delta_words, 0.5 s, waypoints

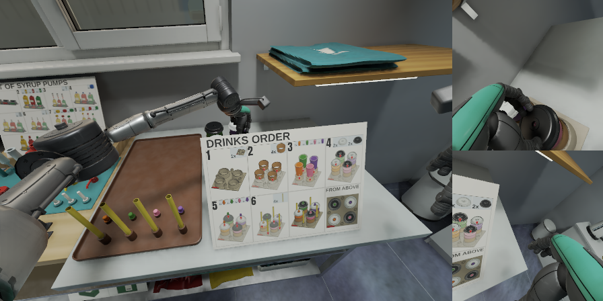R 370 249 184, 0 100 0, 68 0 74, 96, tips 15 -12 123, 21 106 124, 4 106 125, -13 107 122, -28 104 102. L 49 343 516, 2 100 2, -39 3 -92, 41, tips 15 -17 124, 24 -74 125, 6 -72 124, -10 -41 59, -21 -41 54. Base. Camera 485, -3 64 77, 100 4 0

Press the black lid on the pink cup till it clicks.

R down 2 away 5 tipaway 0 L left 4 up 35 away 2 tipnear 1 tipleft 1 open 1t500499501i500498501m500496502r500499503l500501503 B500500500
